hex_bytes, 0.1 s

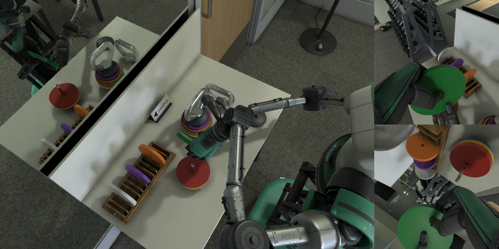R 1 978 469, -66 -49 -56, -40 87 -29, 12, tips 17 36 123, 20 64 125, 3 61 125, -12 59 121, -28 61 109. L -11 924 440, -22 90 38, 71 -12 70, 5, tips 18 -38 124, 20 -58 125, 4 -56 125, -12 -54 120, -27 -56 109. Base. Camera 1240, -3 87 49, 100 4 0

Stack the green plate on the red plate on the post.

8058177D870A7F5803FF17E87F58028008008008008008008008008008008008007DB7DE8407427F57A1FFF7F48058038008008007FE7F1804800800800800800800800800800
